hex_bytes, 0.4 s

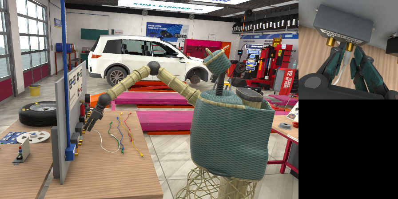R -397 601 1399, -48 87 -6, -15 -1 99, 22. Base. Camera 725, 2 26 97, 100 -6 0

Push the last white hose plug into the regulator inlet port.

7E17FF79B7D07F9825C71800800800
